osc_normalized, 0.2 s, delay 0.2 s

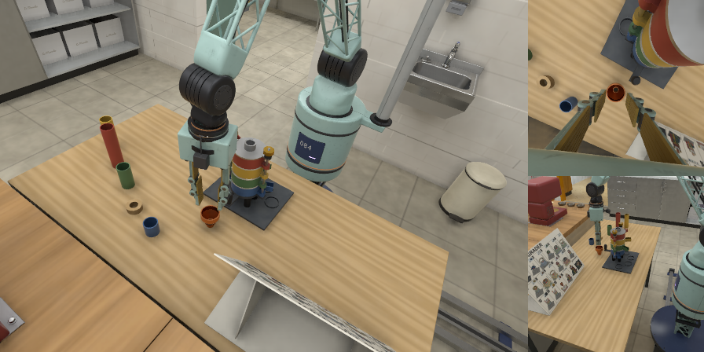R 710 -63 127, 0 0 -100, -36 93 0, 52. Base. Camera 1129 304 774, -64 -32 -70, -54 83 11

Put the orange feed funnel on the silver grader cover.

[0.000, 0.000, -0.050, 0.000, 0.000, 0.000, 0.14, 0.000, 0.000, 0.000]
